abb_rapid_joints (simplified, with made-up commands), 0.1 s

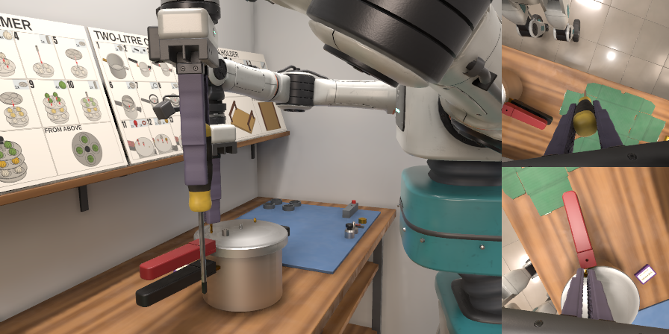R joints 93 -1 -83 70 91 -98 -154, 470 62 197, 0 0 -100, 72 -69 0, 8. L joints 118 66 -87 108 -70 113 -119, 382 330 328, 0 0 -100, -26 97 0, 29. Torso joints 372. Base. Camera 194 789 412, 26 -95 -16, -97 -26 -3
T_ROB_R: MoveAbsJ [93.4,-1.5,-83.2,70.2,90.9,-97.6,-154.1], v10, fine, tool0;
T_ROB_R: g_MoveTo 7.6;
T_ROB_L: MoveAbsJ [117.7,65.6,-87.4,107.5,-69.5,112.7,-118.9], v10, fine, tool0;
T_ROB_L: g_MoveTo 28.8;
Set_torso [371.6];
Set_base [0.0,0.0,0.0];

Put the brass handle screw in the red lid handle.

T_ROB_R: MoveAbsJ [93.3,-2.7,-83.3,67.9,90.6,-97.5,-155.1], v100, fine, tool0;
T_ROB_R: g_MoveTo 0.0;
T_ROB_L: g_MoveTo 0.2;
